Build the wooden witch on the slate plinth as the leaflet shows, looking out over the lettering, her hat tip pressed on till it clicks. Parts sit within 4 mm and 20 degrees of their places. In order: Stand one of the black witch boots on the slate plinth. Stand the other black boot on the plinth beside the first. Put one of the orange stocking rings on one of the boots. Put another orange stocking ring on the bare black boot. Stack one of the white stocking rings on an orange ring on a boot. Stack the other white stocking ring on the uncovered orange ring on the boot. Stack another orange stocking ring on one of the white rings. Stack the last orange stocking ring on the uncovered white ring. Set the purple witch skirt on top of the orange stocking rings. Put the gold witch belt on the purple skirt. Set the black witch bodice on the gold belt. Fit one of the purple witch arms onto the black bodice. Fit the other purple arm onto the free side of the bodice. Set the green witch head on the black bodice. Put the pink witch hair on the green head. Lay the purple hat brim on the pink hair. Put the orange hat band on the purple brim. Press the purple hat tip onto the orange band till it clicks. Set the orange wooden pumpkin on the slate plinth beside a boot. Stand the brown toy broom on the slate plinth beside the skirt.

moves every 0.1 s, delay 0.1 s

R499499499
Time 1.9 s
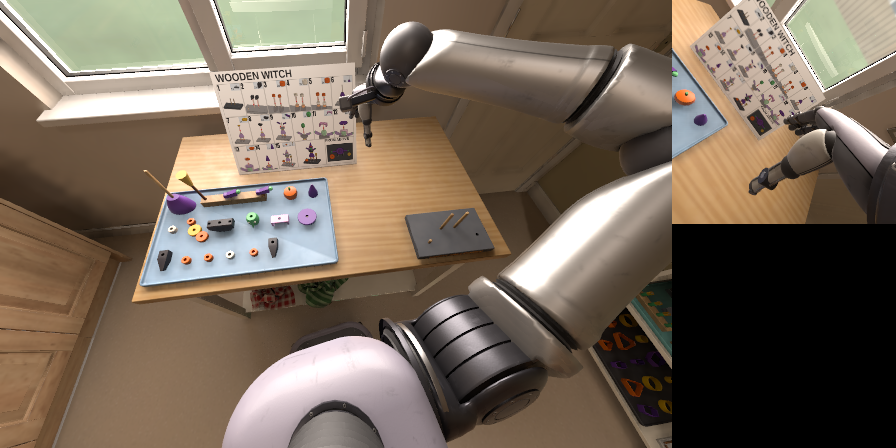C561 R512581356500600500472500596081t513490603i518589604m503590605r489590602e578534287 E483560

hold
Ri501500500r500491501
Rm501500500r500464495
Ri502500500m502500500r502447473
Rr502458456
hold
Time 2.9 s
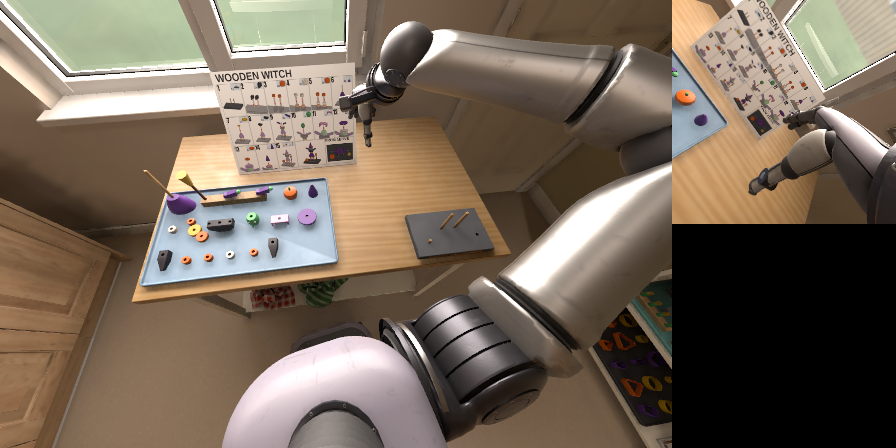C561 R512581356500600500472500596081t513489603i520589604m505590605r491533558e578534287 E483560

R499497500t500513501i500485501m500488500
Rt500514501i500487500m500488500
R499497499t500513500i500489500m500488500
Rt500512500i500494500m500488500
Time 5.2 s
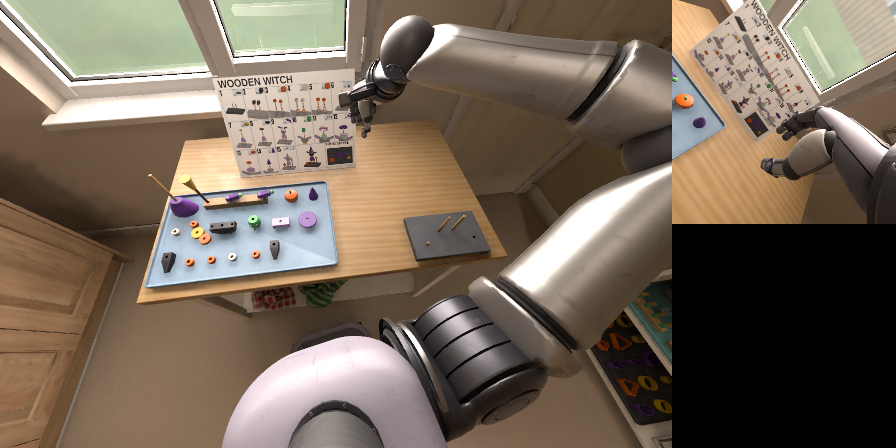C561 R511579356500600500472500596039t513514604i520565605m505565605r491534556e578532287 E483560

R499471500e500473500
R499473500e500473500
R499473500e500474500
R499475499e501475500
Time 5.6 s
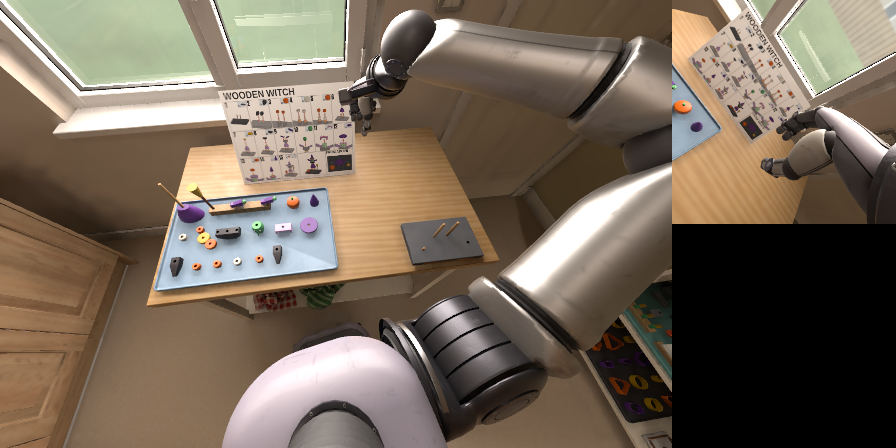C561 R511579356500600500472500596039t513514604i520565605m505565605r491534556e578532287 E483560

R499476499e501475500
R499480499e501476501
hold
R499494499
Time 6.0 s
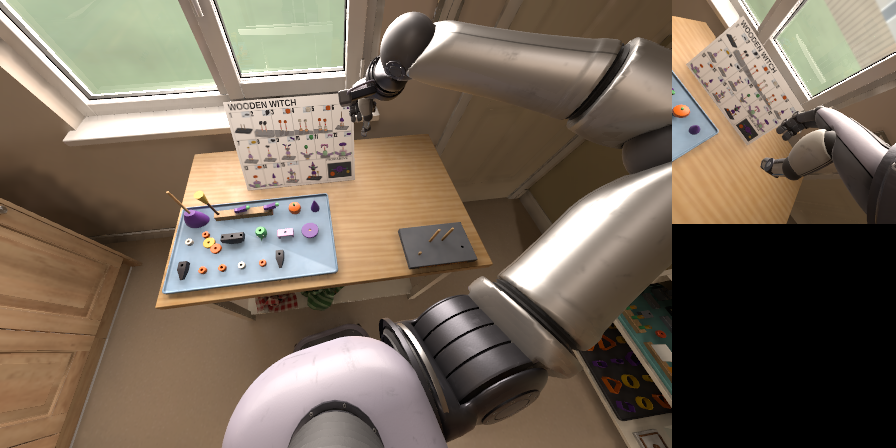C561 R511580356500600500472500596039t513514604i520565605m505565605r491534556e578533287 E483560

hold
hold
hold
B501502506
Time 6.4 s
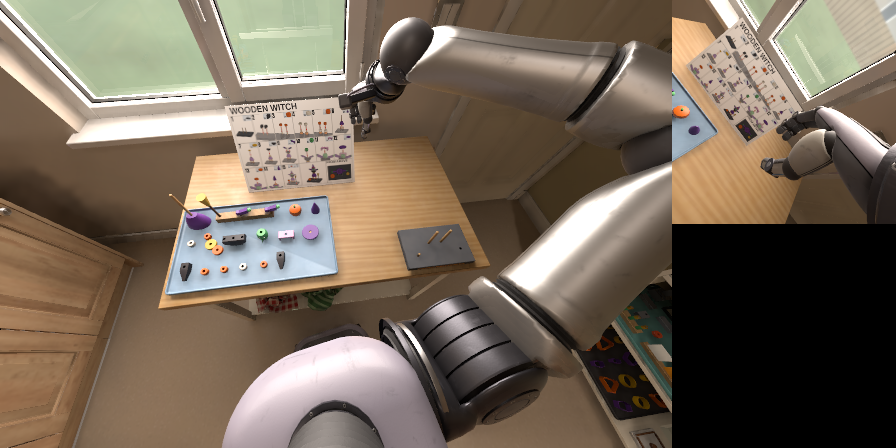C561 R511580356500600500472500596039t513514604i520565605m505565605r491534556e578534287 E483560

B503507518
B506513532
B508519545
B510523555
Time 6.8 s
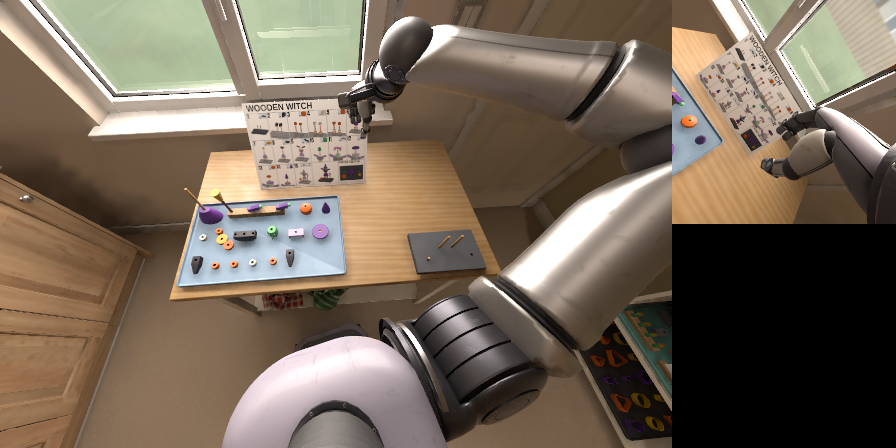C561 R511580356500600500472500596039t513514604i520565605m505565605r491534556e577533287 E483560

B511526564
B512528570
B512530573
B512530573
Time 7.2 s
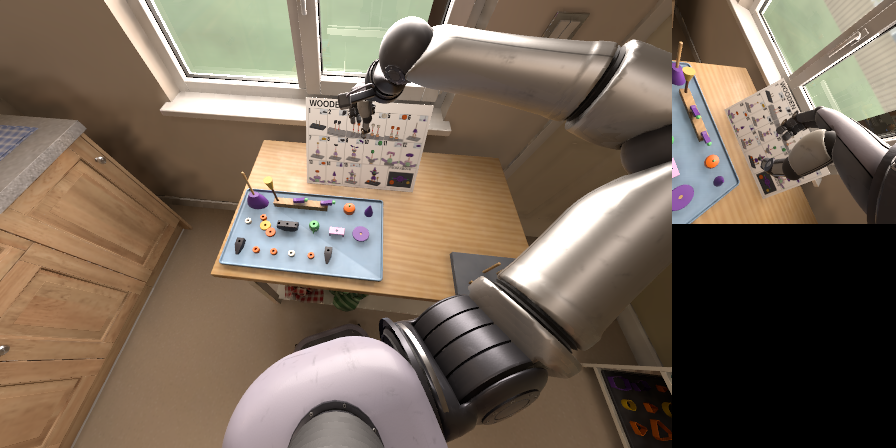C561 R511580356500600500472500596039t513514604i520565605m505565605r491534556e578534287 E483560

B511529571
B511527567
B510524559
B508520549
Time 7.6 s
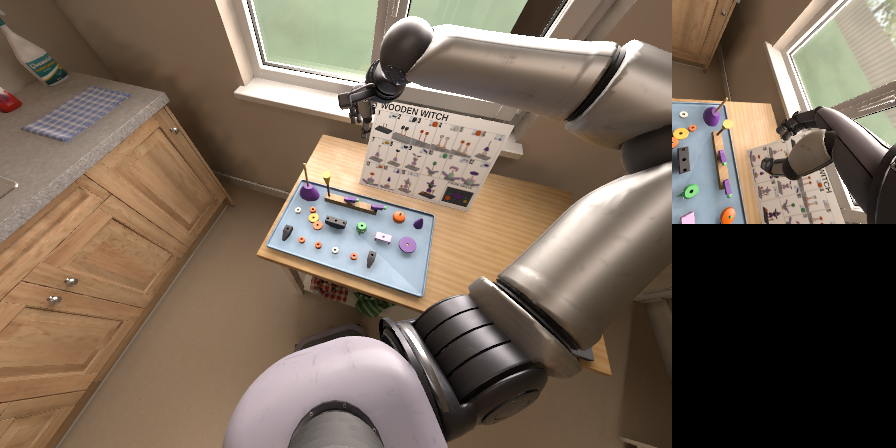C561 R511580356500600500472500596039t513514604i520565605m505565605r491534556e579534287 E483560

B506515537
B504509524
B503504511
B504503510
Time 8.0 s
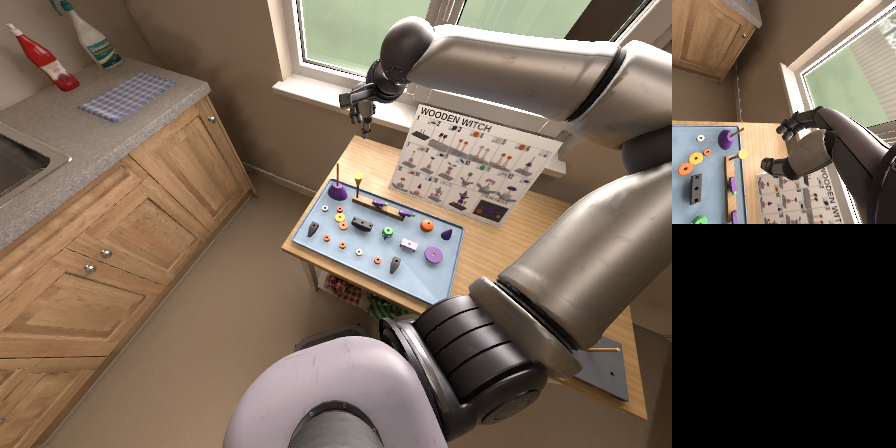C561 R512580356500600500472500596039t513514604i520565605m505565605r491534556e579534287 E483560

B509505523
B516509541
B522512555
B524514562
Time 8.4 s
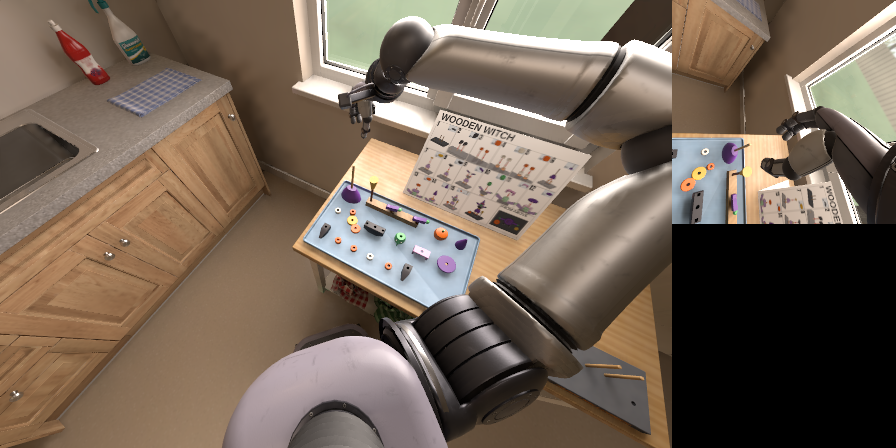C561 R511580356500600500472500596039t513514604i520565605m505565605r491534556e577534288 E483560

B524515563
B523514558
B519511548
B512507533
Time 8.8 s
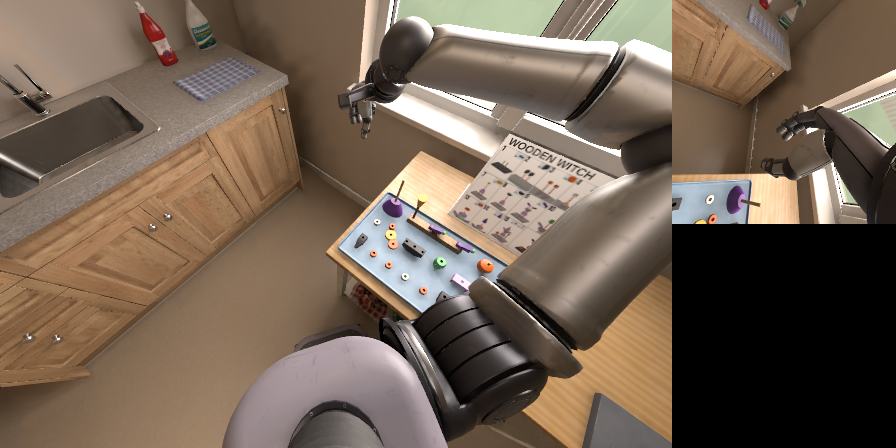C561 R511580355500600500472500596039t513514604i520565605m505565605r491534556e579534287 E483560

B505503515
hold
hold
hold
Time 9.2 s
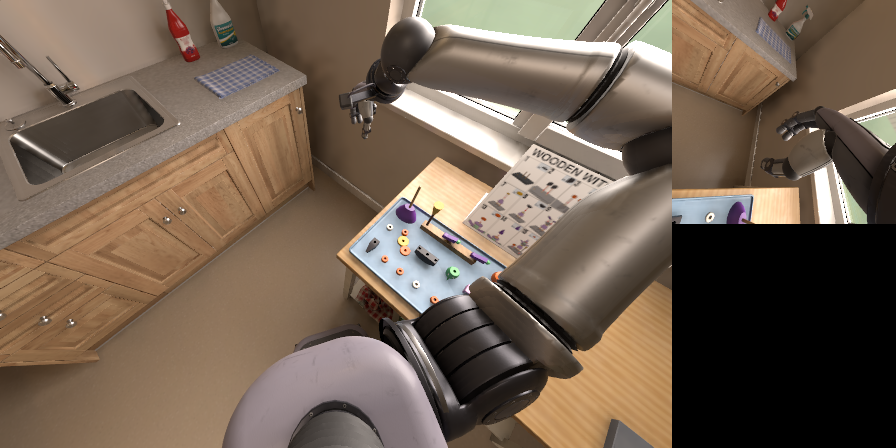C561 R511580356500600500472500596039t513514604i520565605m505565605r491534556e578534287 E483560

hold
hold
hold
hold
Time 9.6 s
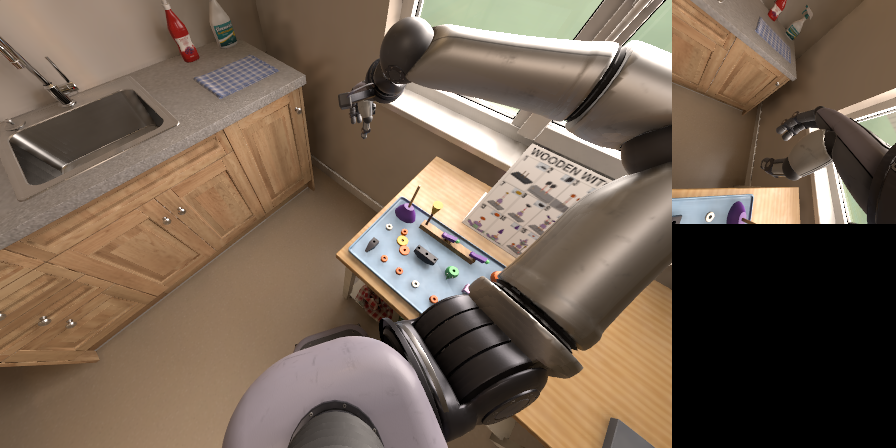C561 R511580356500600500472500596039t513514604i520565605m505565605r491534556e578534287 E483560

E499500
E486497
E460493
E427487
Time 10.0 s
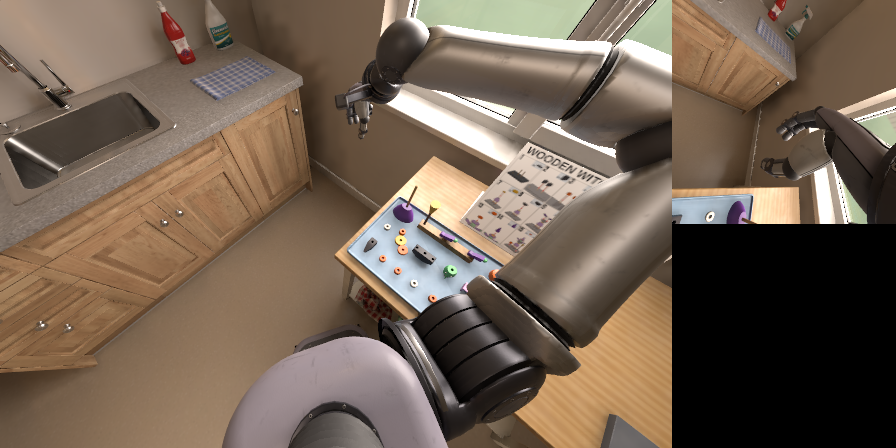C560 R504580356500600500466500594039t513514604i520565605m505565605r491534556e575534291 E480560

E395481
E371477
E358474
E358474
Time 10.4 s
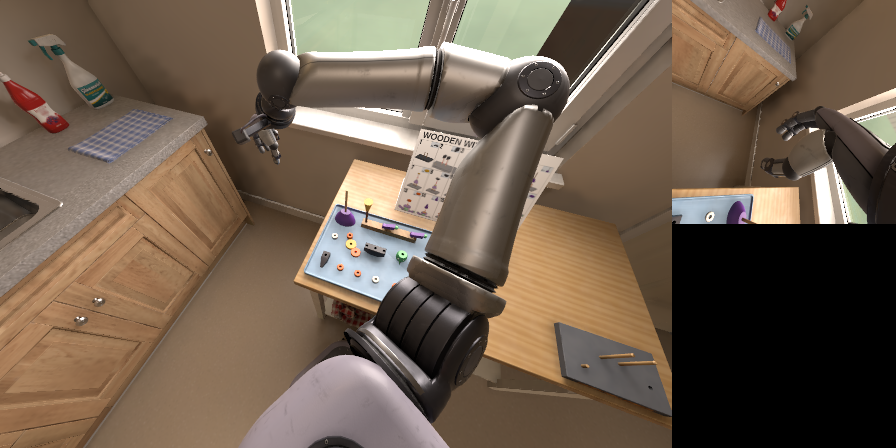C555 R443582342500600500425500566039t513514604i520565605m505565605r491534556e536536320 E451554

E371476
E395481
E429487
hold
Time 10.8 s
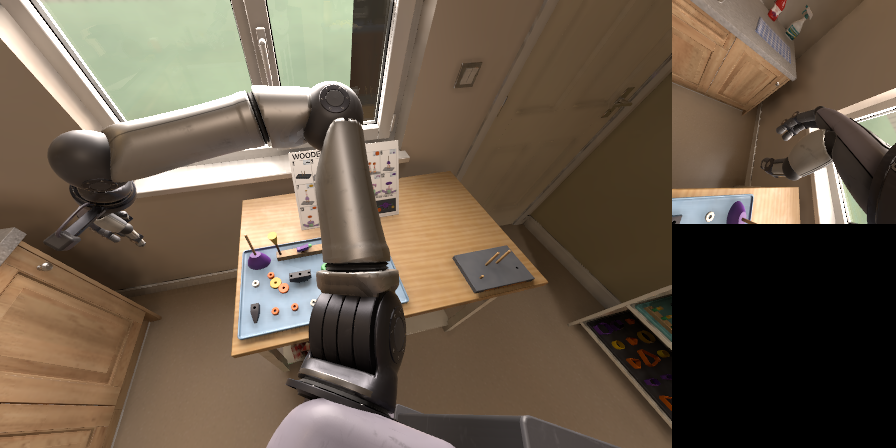C550 R396584301500600500403500523039t513514604i520565605m505565605r491534556e489537326 E423549

hold
hold
hold
hold
hold
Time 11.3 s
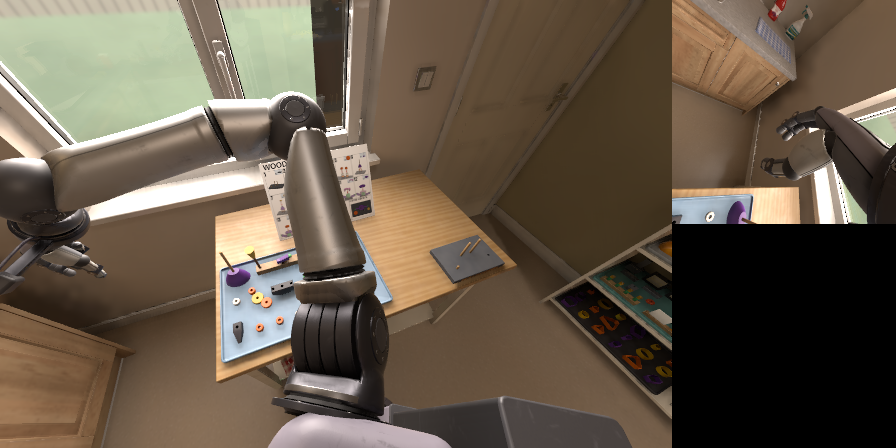C549 R392584296500600500401500517039t513514604i520565605m505565605r491534556e483538325 E420549

hold
R500500498
R500502494498499500500
R499506487494498499500
R499510479489497498500
R498514469483496498500e493504500
R498517460477496498500e491504500
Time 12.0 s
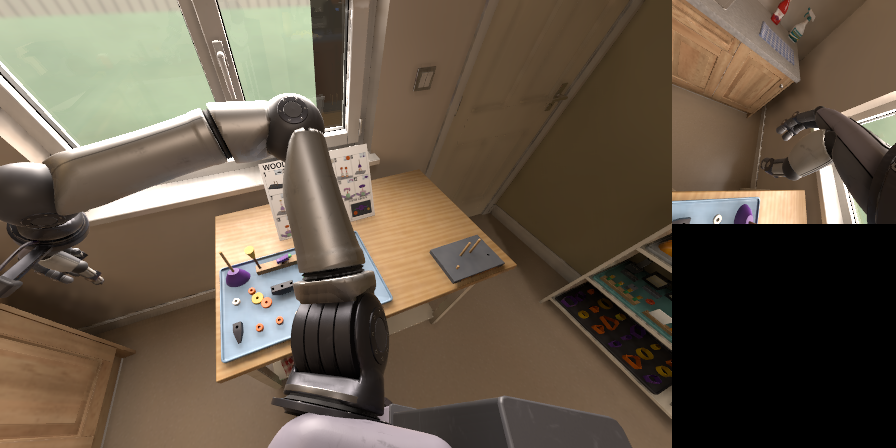C549 R392586291501600492401502515039t513514604i520565605m505565605r491534556e482539325 E420549

R498518452472496497500e489506500
R498517446466498497500e487508500
R496514443461500497500e485511501
R493510443457505496500e483513501
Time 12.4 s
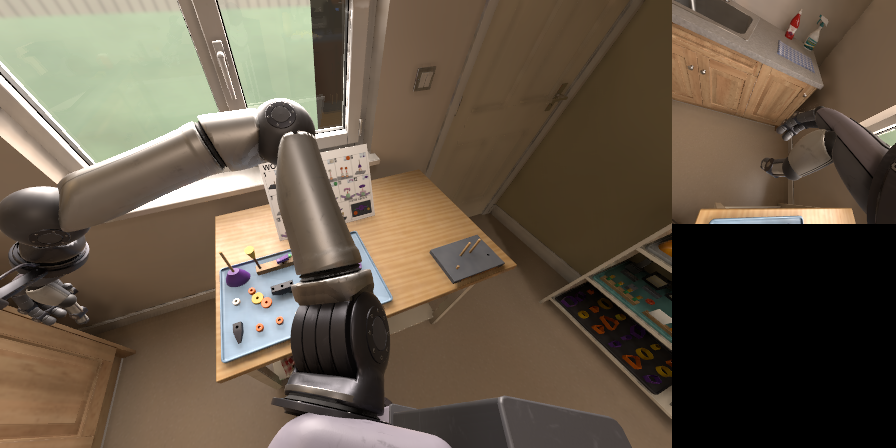C549 R391592274505591460401510509039t513514604i520565605m505565605r491534556e478541325 E420549

R489506446454510495500e481516501
R484504454451517494500e481518501
R477504465450524493500e481520501
R471509480452532492500
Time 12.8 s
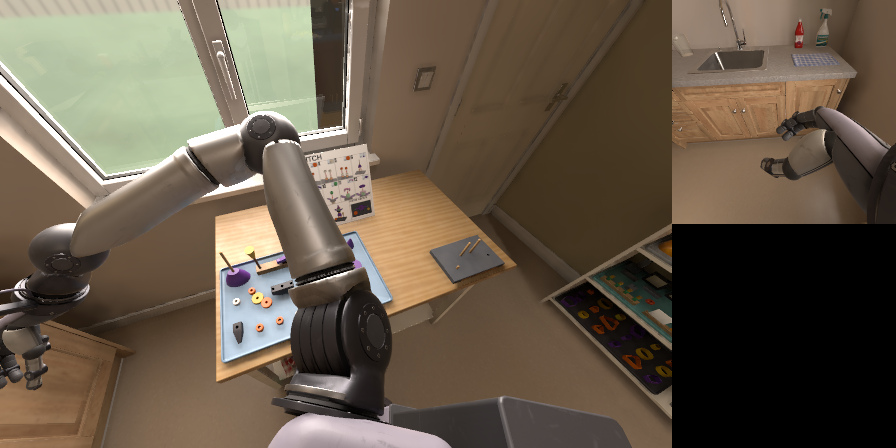C549 R387594255502558418403521513039t513514604i520565605m505565605r491534556e471546325 E420549

R466518498455540489500
R465531515460546485500e481526500
R468545532466552482500e482526499
R474558547474555479500e483526498
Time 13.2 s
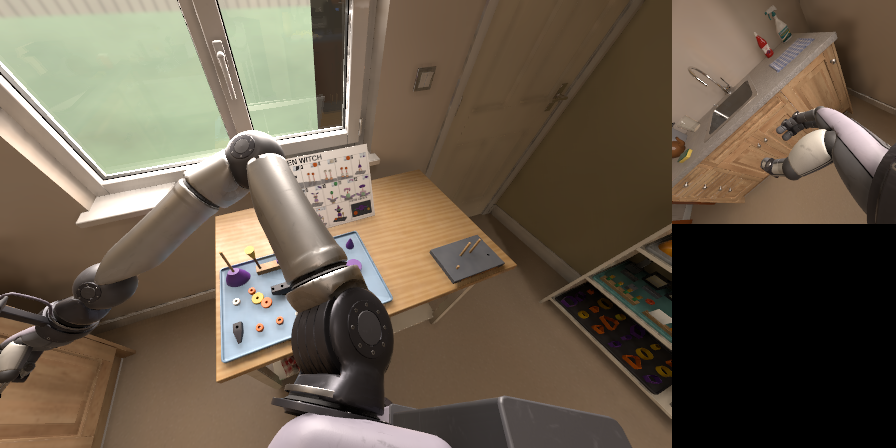C549 R375599254465513407419546537039t513514604i520565605m505565605r491534556e464554325 E420549

R483566558482557476500e484524497
R495570563489556473500e484521495
R510571563495555471500e484517493
R525571560500552468500e485515492
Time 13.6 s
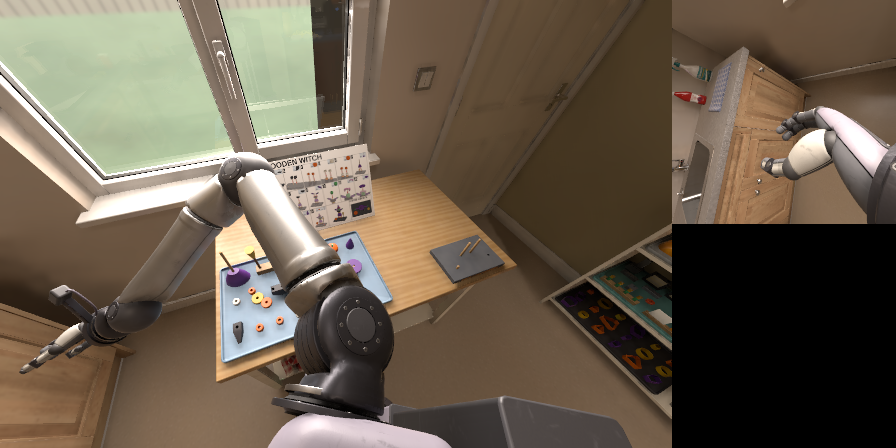C549 R368620275418512444469573561039t513514604i520565605m505565605r491534556e459562324 E420549

R540568554504548465500e486516492
R553563546506544463500e487515492
R563556536507539462500e488516493
R569547526507534461500e489516493
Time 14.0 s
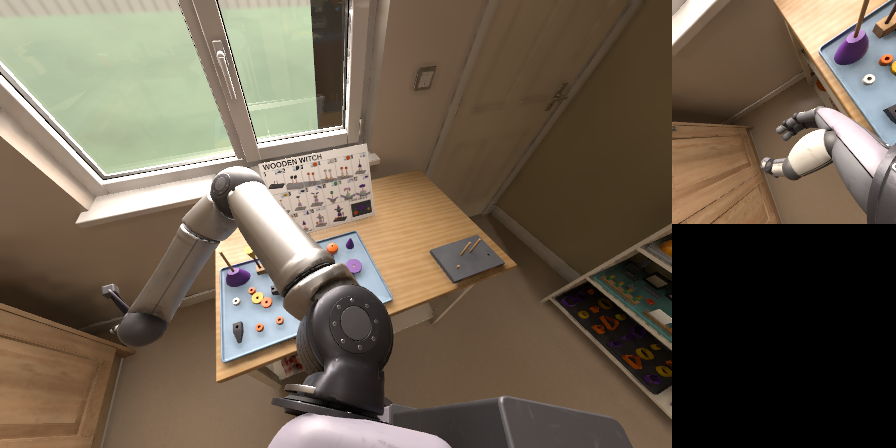C549 R381644295413548494535570563039t513514604i520565605m505565605r491534556e455567321 E420549

R571536517507530461500e490514493
R570526509507525463500e492513494
R565517503506521465500
R559510499505517468500
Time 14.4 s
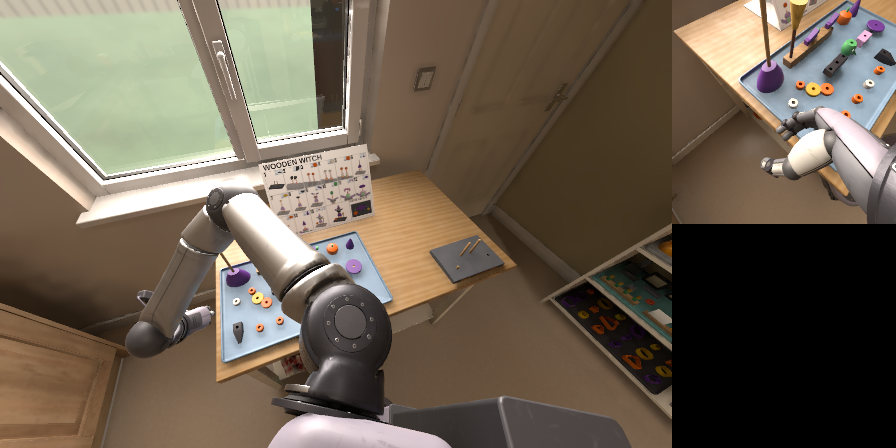C549 R406658302445580524578540548039t513514604i520565605m505565605r491534556e452572319 E420549

R550504497504514471500
R541501495503511476500
R532499495502508481500e496507497
R523498495501505486500e499506499
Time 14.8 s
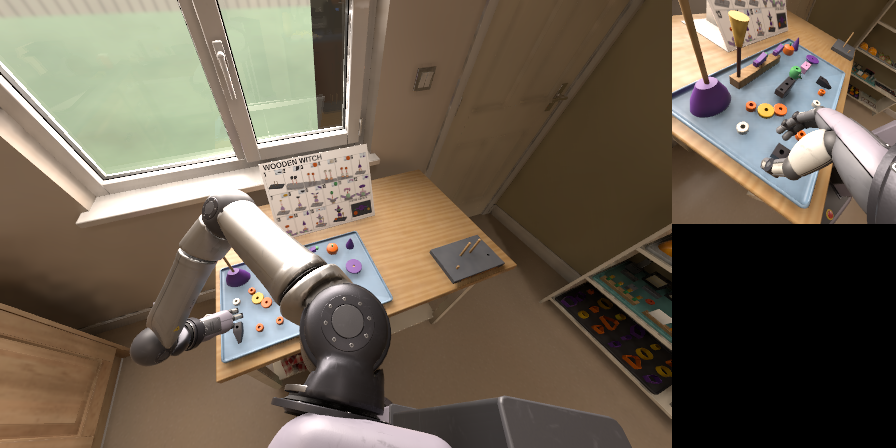C549 R423661301478591534593510535039t513514604i520565605m505565605r491534556e450574318 E420549

R513498497501503492500e500505500
R506498498
R502499499
hold
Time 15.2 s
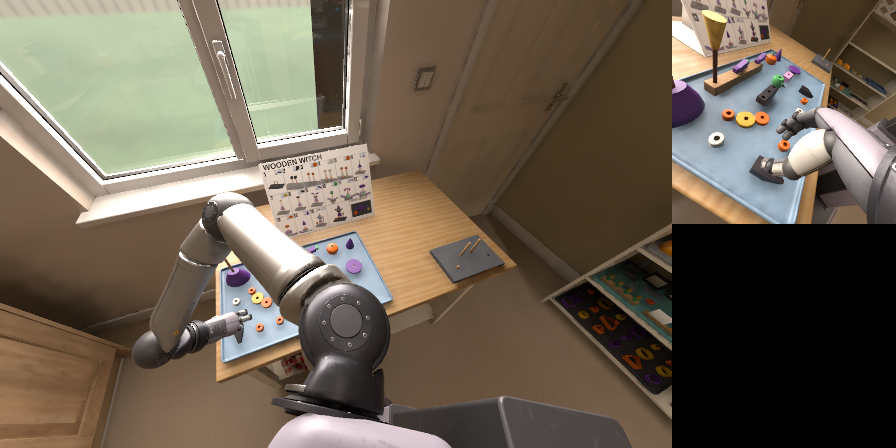C549 R428660301488593536595500532039t513514604i520565605m505565605r491534556e450575318 E420549

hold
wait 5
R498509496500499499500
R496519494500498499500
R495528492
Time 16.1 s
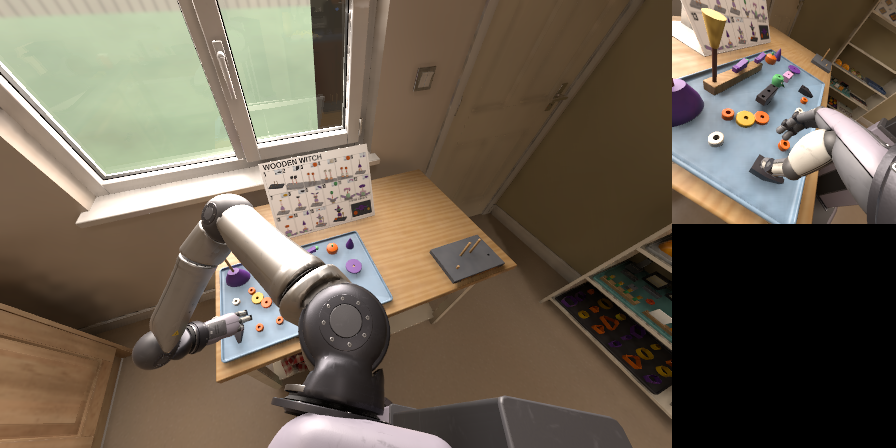C549 R428663300488593535595500533039t513514604i520565605m505565605r491534556e449577316 E420549

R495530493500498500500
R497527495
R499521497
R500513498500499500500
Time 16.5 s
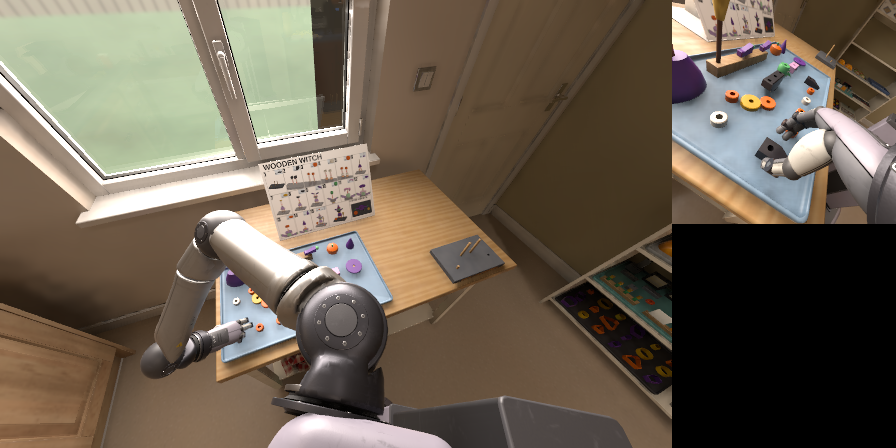C549 R426672298488593535594499534039t513514604i520565605m505565605r491534556e446583312 E420549

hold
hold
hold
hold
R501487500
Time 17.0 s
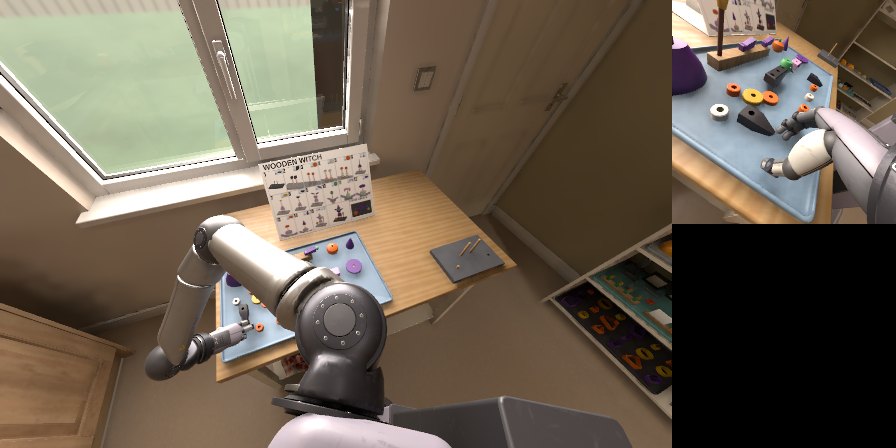C549 R426674298488593535594499535039t513514604i520565605m505565605r491534556e445584311 E420549

R500477503
R500475516500499500500
R501481528500498500500
R501490531500497500500
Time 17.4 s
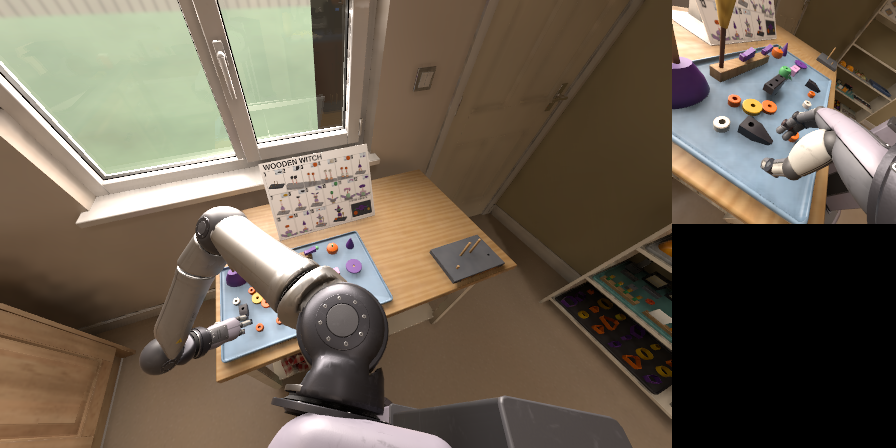C549 R426667303487593535593499536039t513514604i520565605m505565605r491534556e448579316 E420549

R501496526
R501499516
hold
hold
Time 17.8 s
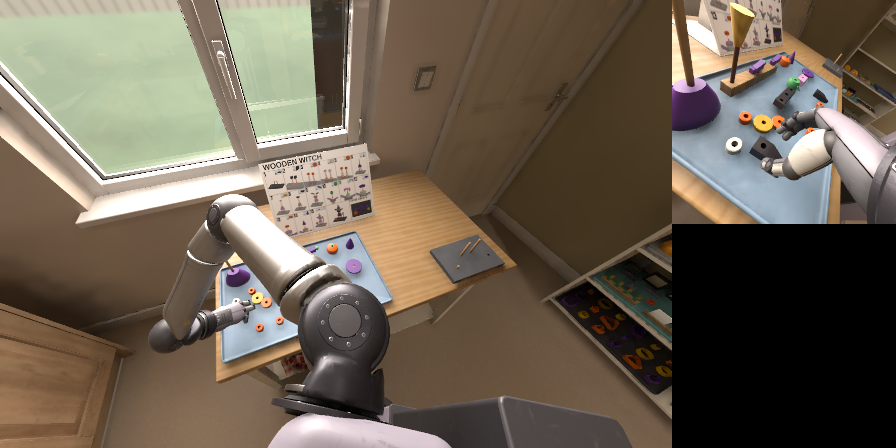C549 R427666310487593534593499537039t513514604i520565605m505565605r491534556e451577319 E420549

hold
hold
R500499499
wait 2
R501508503500499501500
R501516506500498501500
R501520506
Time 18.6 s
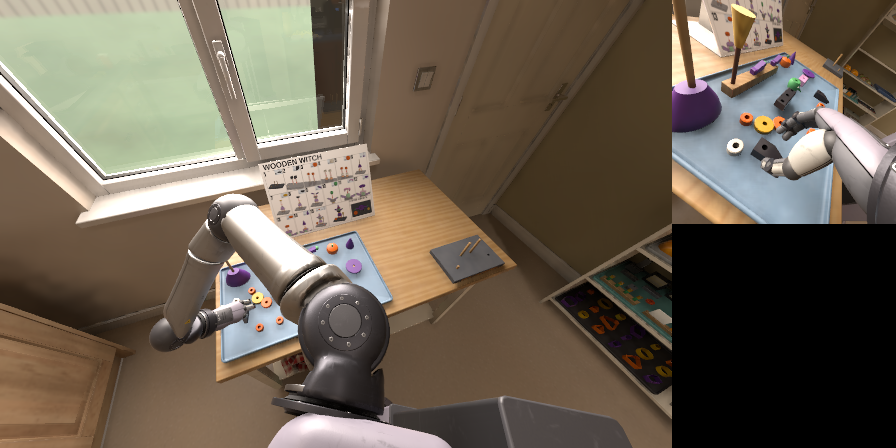C549 R427668310486593534593500538039t513514604i520565605m505565605r491534556e451578319 E420549

R501519503
R501512500
R501506499
hold
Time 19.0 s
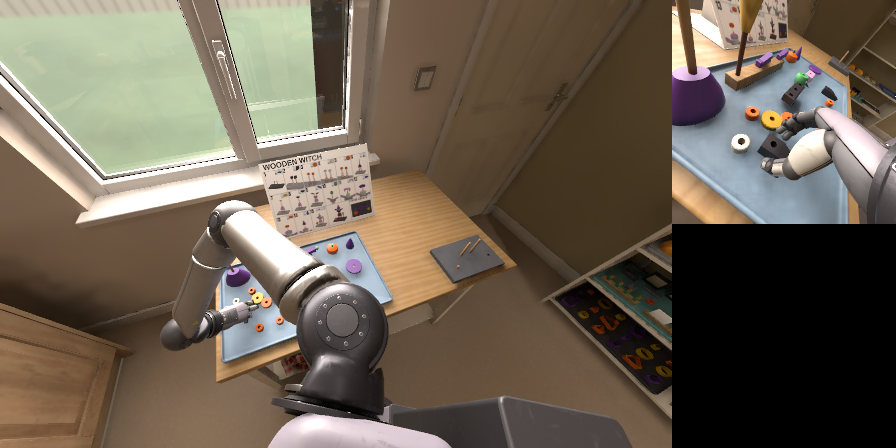C549 R427674312485593534592500539039t513514604i520565605m505565605r491534556e451581317 E420549

hold
hold
Rt500505500i500495500m500495500
hold
Rt500505500i500495500m500495500
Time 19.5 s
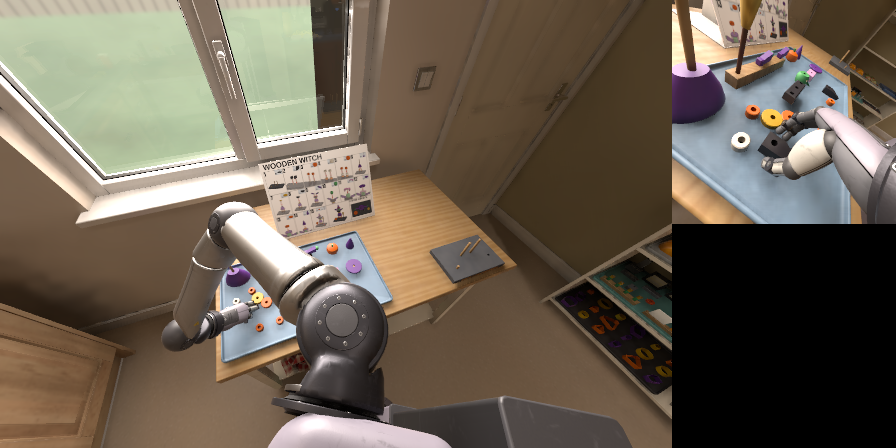C549 R427674312485593534592500539032t513517604i520561605m505561605r491534556e451581317 E420549

Rt500504500i500495500m500495500
Rt500504500i500496500m500495500
Rt500504500i500495500m500495500
Rt500504500i500495500m500495500
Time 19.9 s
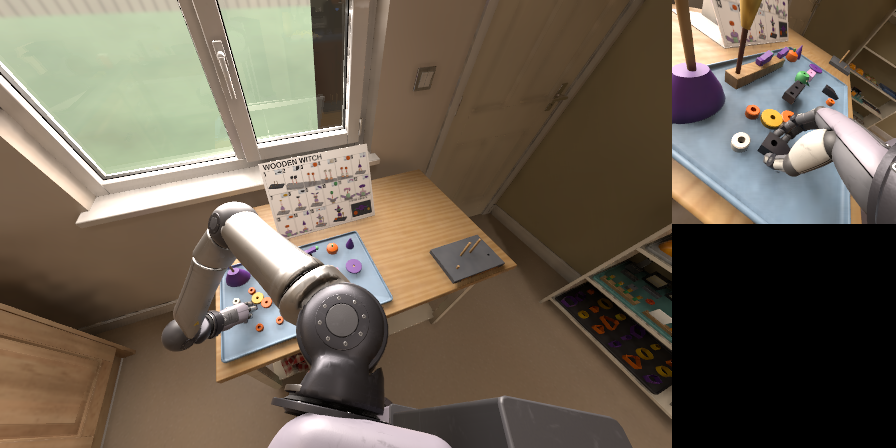C549 R427674312485593534592500539023t513521604i520556605m505556606r491534556e451581317 E420549

Rt500499500i500497500m500499500
Rt500505499m500498499r500500499
Rt501511497i499497499m500495498r500500498
Rt501516496i499495498m500494497r500500497
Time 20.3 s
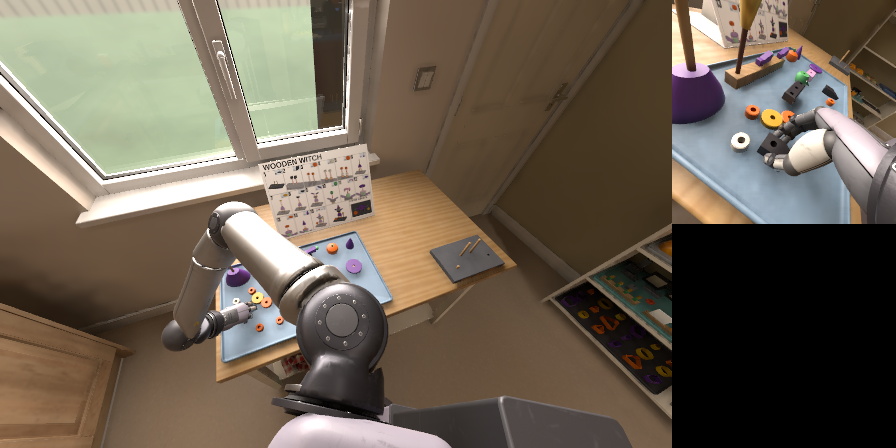C549 R427674312485593534592500539021t513522604i520555606m505555606r491534555e451581317 E420549

Ri499494498m500494497
R500493499i499493498m500492497r500500498
R500481499r500500498
R500468499r500500498e509483510
